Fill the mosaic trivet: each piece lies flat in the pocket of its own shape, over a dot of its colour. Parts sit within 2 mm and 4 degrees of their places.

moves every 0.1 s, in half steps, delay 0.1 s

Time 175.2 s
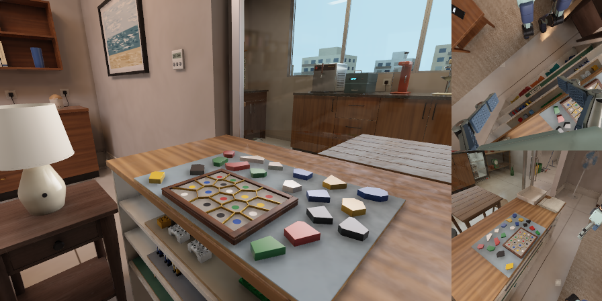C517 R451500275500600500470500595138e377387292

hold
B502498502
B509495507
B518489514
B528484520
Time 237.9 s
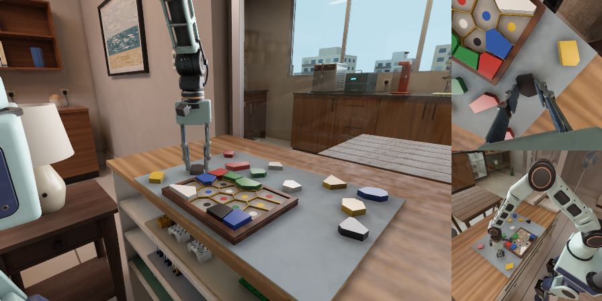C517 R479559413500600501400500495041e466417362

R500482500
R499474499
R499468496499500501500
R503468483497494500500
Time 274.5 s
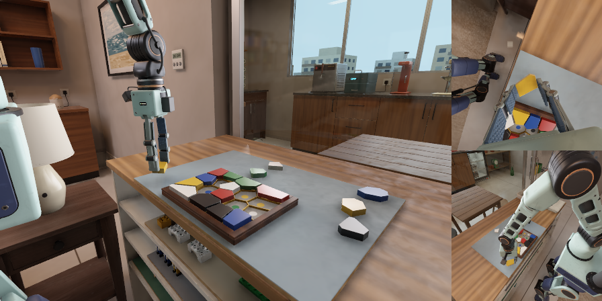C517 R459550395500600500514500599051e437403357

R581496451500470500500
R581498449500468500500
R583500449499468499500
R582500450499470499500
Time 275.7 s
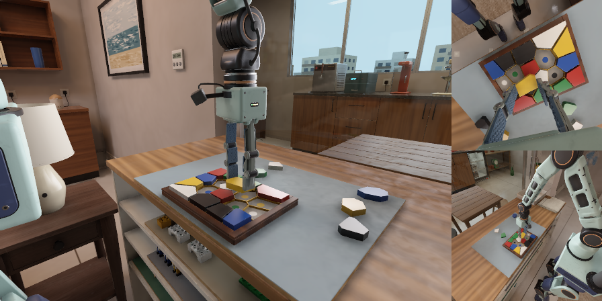C517 R510549362500600500448500585051e475402338

R549506470499480499500
R529508481501488499500
R513506493
R501504499
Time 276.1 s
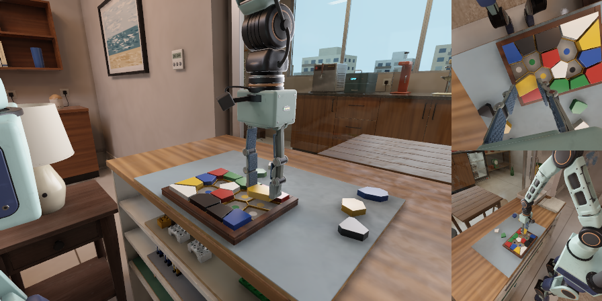C517 R520551356500600501437500578051e483404333

hold
hold
R500500500
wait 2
R501504499499498501500
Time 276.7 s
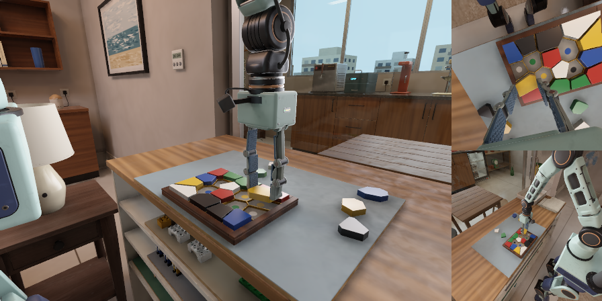C517 R520551356500600501437500578051e483404333

R501510499
R501514501500498500500
R501516501
R500516500
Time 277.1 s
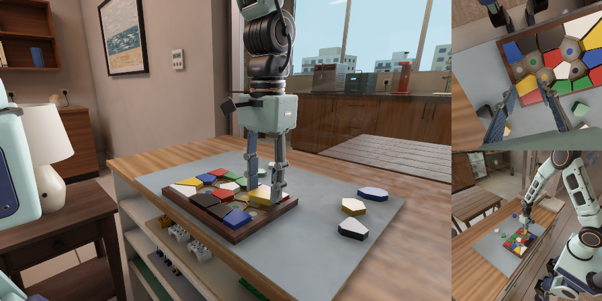C517 R520554356500600500436500577051e485406334

R500512500500500500510
R500506500500500500508
hold
hold
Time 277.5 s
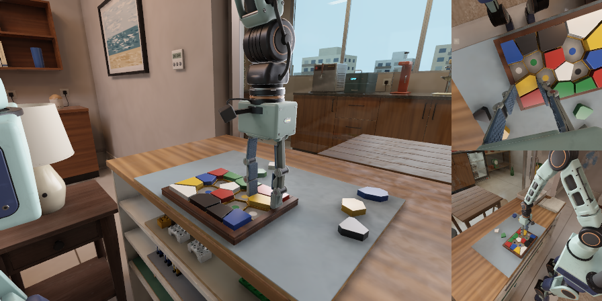C517 R520556356500600500436500577057e486407334

hold
hold
R500492500
R503482500
R517480503500502500500
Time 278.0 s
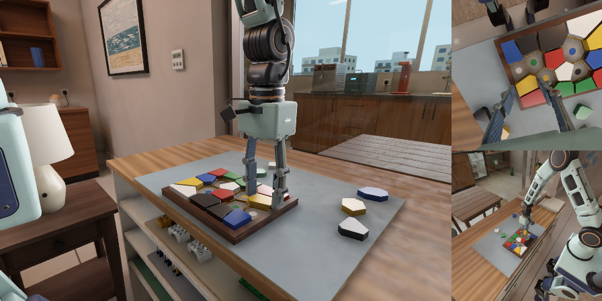C517 R520555356500600500436500577059e485407334

R537482507500506500500
R561490512500512500500
R579494516500514500500
R589498518500516500500
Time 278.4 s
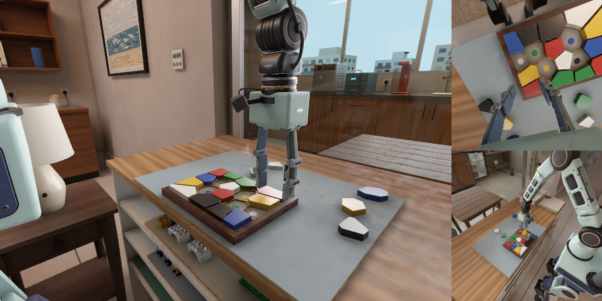C517 R527552357500600500440500580059e486407333

R594500518500516500500
R591500518501516499500
R591500518500516497500
R591500518500516497500
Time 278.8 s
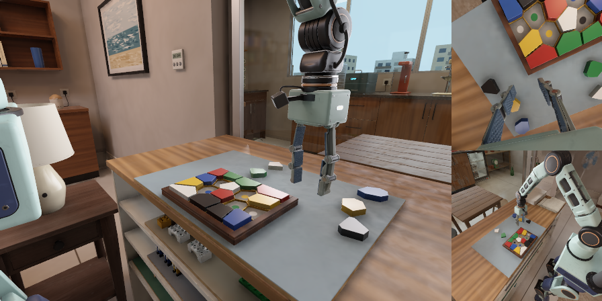C517 R547551361499600500450500586059e494416335

R593500520501516499500
R593502517501516499500
R593504517501516499500
R587506519500516497500
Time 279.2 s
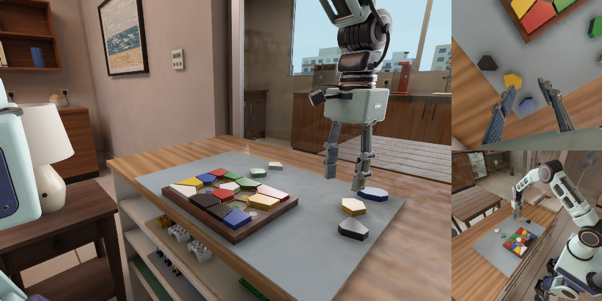C517 R567551365500600500461500592059e503429337

R580508518500514497500
R559506513501510499500
R535504505
R515500505500502497500
